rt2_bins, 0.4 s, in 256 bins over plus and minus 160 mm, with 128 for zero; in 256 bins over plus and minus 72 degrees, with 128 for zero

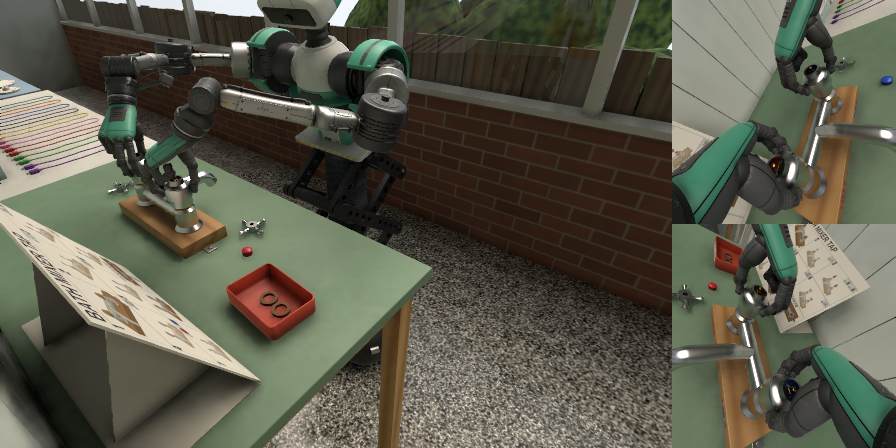R 616 -89 979, 0 -3 -100, 71 71 -3, 48, tips 16 14 125, 24 76 125, 6 77 125, -10 43 56, -22 42 51. L 617 86 978, -1 -2 -100, -71 71 -1, 47, tips 15 -14 124, 24 -75 125, 6 -76 125, -10 -42 56, -22 -42 51. Base. Camera 943 839 1380, -61 -56 -56, -66 75 -4

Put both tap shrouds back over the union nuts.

0 128 128 120 128 128 128 167 128 128 128 128 128 128 128 128 128 128 128 128 128 128 128 128 128 121 128 128 128 170 128 128 128 128 128 128 128 128 128 128 128 128 128 128 128 128 128 128
